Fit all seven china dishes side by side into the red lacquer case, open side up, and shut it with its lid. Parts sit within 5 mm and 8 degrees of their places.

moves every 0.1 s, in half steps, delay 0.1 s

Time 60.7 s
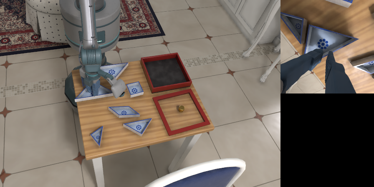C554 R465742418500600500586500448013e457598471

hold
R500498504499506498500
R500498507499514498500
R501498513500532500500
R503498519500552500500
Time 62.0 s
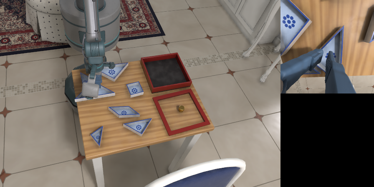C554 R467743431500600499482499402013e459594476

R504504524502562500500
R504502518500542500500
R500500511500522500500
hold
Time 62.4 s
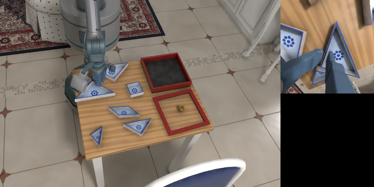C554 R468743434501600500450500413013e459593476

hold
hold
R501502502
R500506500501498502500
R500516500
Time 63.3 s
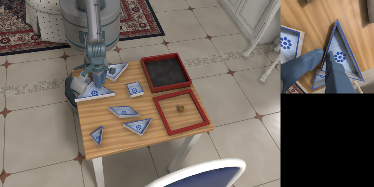C554 R468749434500600501451500413013e460598472

R501512502
hold
hold
hold
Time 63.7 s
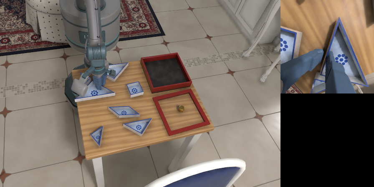C554 R468751434500600500451500413013e460599471

R498498501500500500487
hold
hold
hold
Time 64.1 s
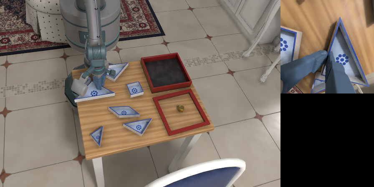C554 R468751434500600500451500413003e460599471

hold
hold
R501490502
R501476502
R504448502
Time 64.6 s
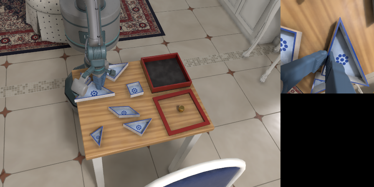C554 R468750434500600500451500413002e460598472

R511426507500496500500
R538426518498482501500
R568446531500466500500
R601472543500450500500
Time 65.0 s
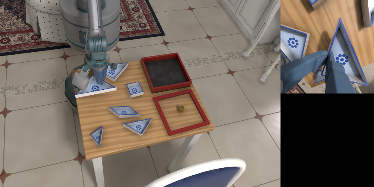C554 R473738436500600500457500410002e463589482

R621488551500442500500
R631496557500436500500
R632498557500436498500
R632498556502436496500
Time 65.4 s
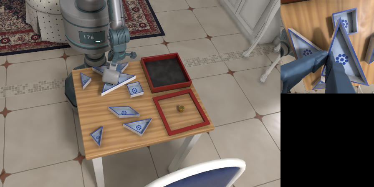C554 R497736446499600500497500400002e478588489

R633498557502436496500
R632498556500436498500
R632498556499436498500
R631498556501436498500
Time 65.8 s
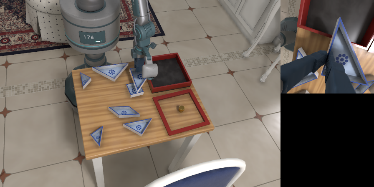C554 R523736457499600500540500409002e493590496

R631498556502436496500
R629500554502438497500
R621502552500442497500
R597508540500454497500
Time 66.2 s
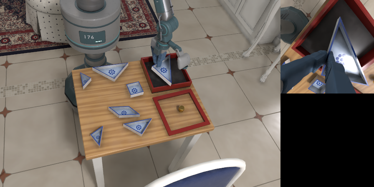C554 R549736468499600500575501434002e506595503

R565514528500468497500
R532510512501484497500
R510502505
hold
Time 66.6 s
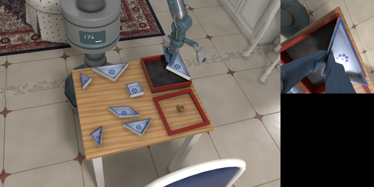C554 R561739473499600500587501451002e511599505

R498498501501500497500
hold
hold
hold
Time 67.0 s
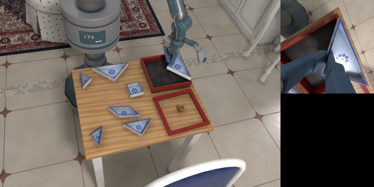C554 R561739473500600501587500451002e511599505

hold
hold
R496494500
hold
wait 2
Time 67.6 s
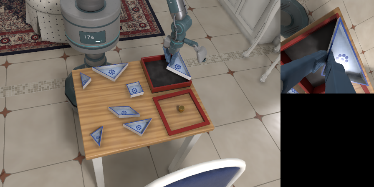C554 R561739473500600501587500451002e511599505

hold
R498500504497498499500
R496504505496498498500
R495506507
R496508505
R497508502
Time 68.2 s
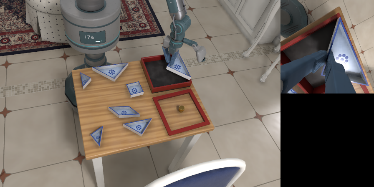C554 R560740473501600499587499451002e511599505

R498510501
R498508501
R498508501499500498500
R498508501
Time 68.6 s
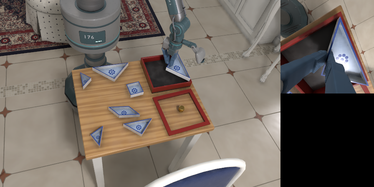C554 R560743473501600499587499451002e512601504

R497508502
R498508501
R498508501
R498508501
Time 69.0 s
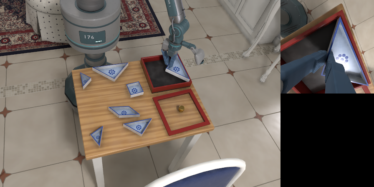C554 R560745473501600499587498451002e513602504

R499508503
R499508503
R498510501
R498510501
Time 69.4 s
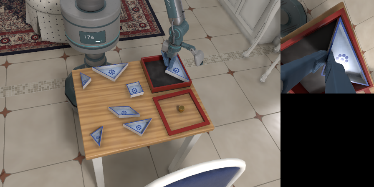C554 R560748473501600499587498451002e514604503

R498508501
R498504501
R498496501
hold
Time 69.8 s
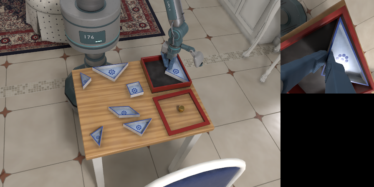C554 R560749473501600499587498451002e515605503

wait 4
R501496502
hold
R504496503
R504498503500500500510
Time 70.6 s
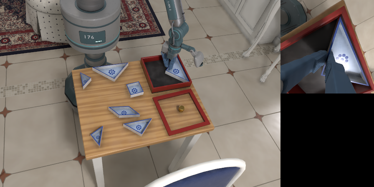C554 R561749473501600499587498451002e515605503

R503498501500500500506
hold
hold
hold
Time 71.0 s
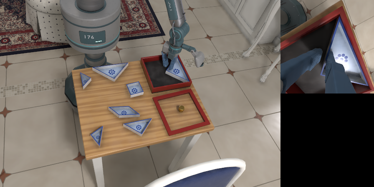C554 R561749473501600499587498451012e515605503

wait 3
R500494500
R500492500
R500484500
R498474501
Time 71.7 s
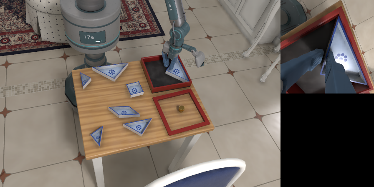C554 R562748473501600499587498451012e515604503

R494452501500496500500
R481438499500492500500
R449448489500474500500
R413472480500456500500
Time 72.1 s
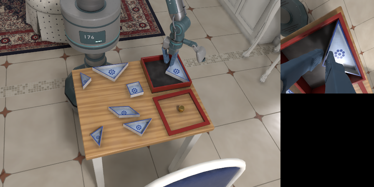C554 R558738472502600499591498458012e509597505

R379490472498438501500
R360496469499428503500
R351498469499424502500
R350498468500424504500
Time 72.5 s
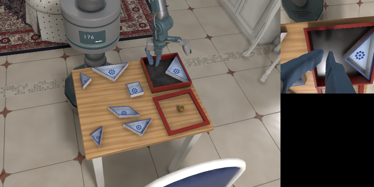C554 R532737466502600499600498504012e496590500

R351498467500422504500
R352498467499422504500
R351498467499424504500
R352500467498424504500
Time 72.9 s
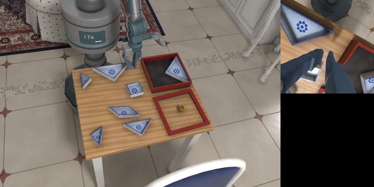C554 R503737459502600500584499555012e480586493

R360506469499430504500
R379514472499438504500
R416524482500458503500
R453530490500476503500
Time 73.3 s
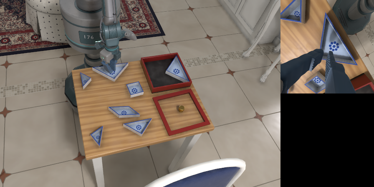C554 R479740454501600500554499584012e467586486

R482522497
hold
hold
hold
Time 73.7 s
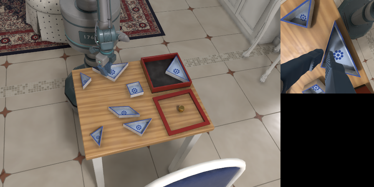C554 R477743453500600500550500586012e467588483

hold
R500498500
hold
R500498500
R501498502
hold
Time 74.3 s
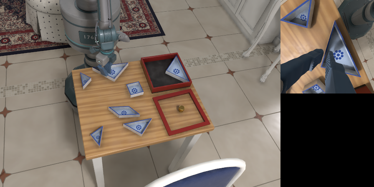C554 R477743453500600500551500586012e467588483

R501498502
hold
hold
R499502498
R498508497
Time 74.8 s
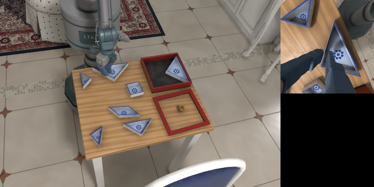C554 R477743453500600500551500586012e467589483

R498516497
R498524501
R499526503
R499526503
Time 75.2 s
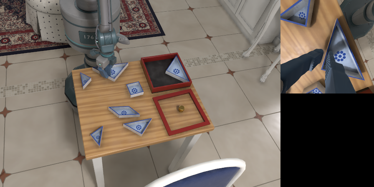C554 R477748452500600500551500586012e468592479

R499518503
R498512501
hold
hold
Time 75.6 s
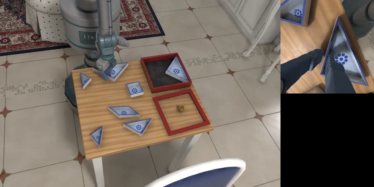C554 R477751452500600500551500586012e469595477

hold
R500498500502500499488
hold
R498498501500500500500
hold
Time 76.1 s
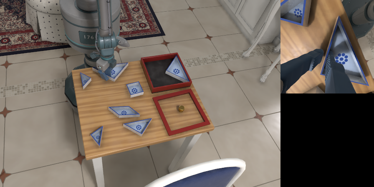C554 R477751452500600501551499586003e469595477

R499498503
hold
hold
hold
R499490503
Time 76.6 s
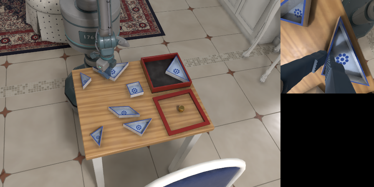C554 R477751452500600501550499586003e468595477

R501476502
R504448502
R510428506
R535428512
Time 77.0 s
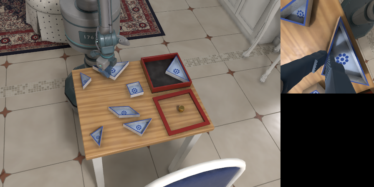C554 R478745452500600500550500586002e467588484

R567446519
R601472526
R623488532502498499500
R633498538
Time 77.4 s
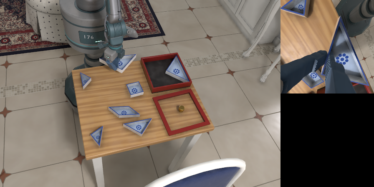C554 R492736456499600500551500586002e477585492

R635498537
R635498537501498497500
R635498537
R632500537502498496500
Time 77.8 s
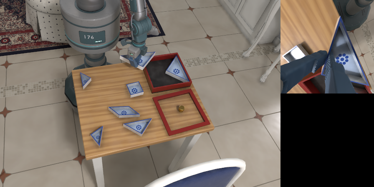C554 R519736463499600500550501587002e492588499

R623504534
R597510525
R565514518
R534510511
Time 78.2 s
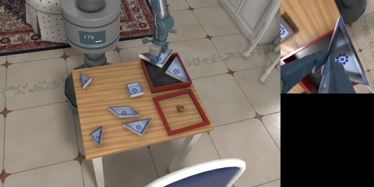C554 R542738469499600501549500587002e502593502

hold
hold
hold
hold
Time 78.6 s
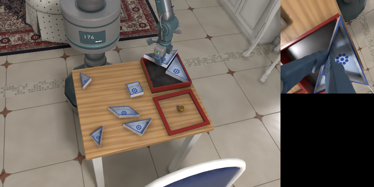C554 R545739470500600501549499587002e503594502

hold
R497496502
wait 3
R498500501
R497504499501500497500
R497508499
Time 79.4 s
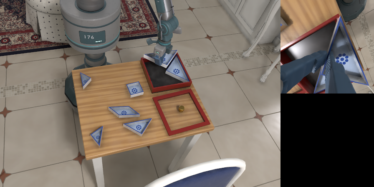C554 R545739470500600501549499587002e503594502

R498508501
R499508503502500499500
R499508503
R498508501
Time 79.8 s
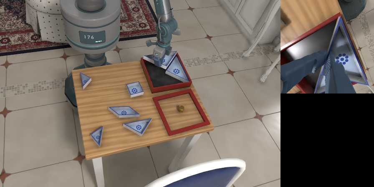C554 R544741470501600502549498587002e504596500

R498508501
R498508501
R497510502
R498508501
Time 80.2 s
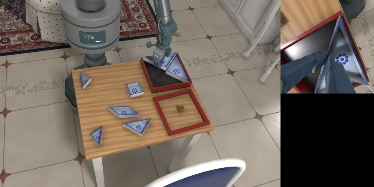C554 R544744470501600502549498587002e505597499

R498508501
R499508503
R498510504
R498508501
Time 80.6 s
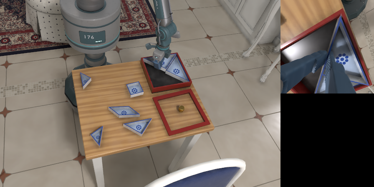C554 R545746470501600502549498587002e507599499

R498508501
R498508501
R498510504
R498506501
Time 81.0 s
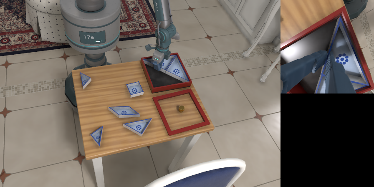C554 R544749470501600502549498587002e508601498

R498496501
hold
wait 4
R498496504
R498498505500498500510
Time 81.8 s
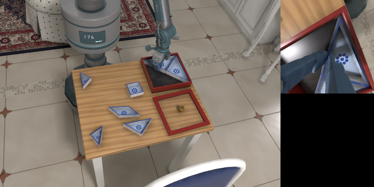C554 R544749470501600502549498587002e507601498

R499498507500500500506
hold
R497496504499500498500
hold
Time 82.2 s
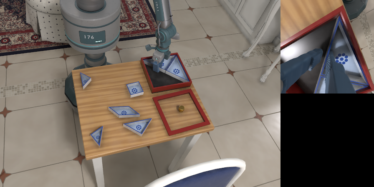C554 R545749471501600502549498587012e508600498

hold
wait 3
R499496503
R500492504
R500486504
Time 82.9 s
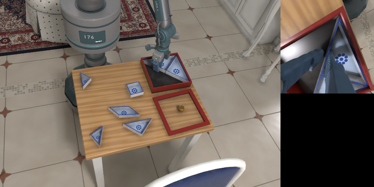C554 R545749471501600502549498587012e508600499

R498478501
R498458497
R495442491500498500500
R487446468500492500500
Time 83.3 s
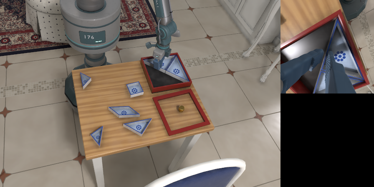C554 R545741470502600501548498588012e504595501

R477468442500484500500
R468486406498476501500
R460496386498470501500
R456496373498466501500
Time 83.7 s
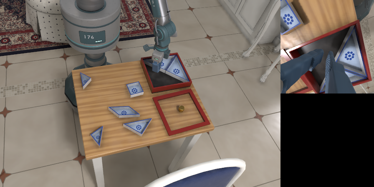C554 R539737454502600501534498594012e498596494

R452496370498466501500
R455496370496466501500
R453498371497466503500
R456498372496466503500
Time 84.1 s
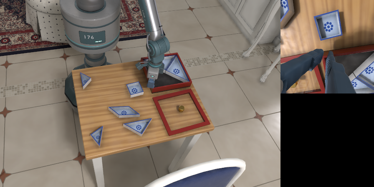C554 R530737428501600501511499599012e492603481

R456498370498466500500
R454498370498466500500
R453498371496466502500
R460506385496470502500
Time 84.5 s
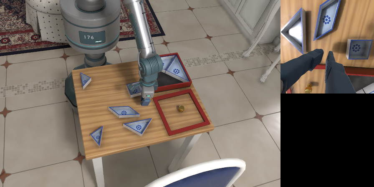C554 R521737401500600501487499599012e486615468

R467516403496476501500
R477526437496484499500
R489526467496492499500
R496516491
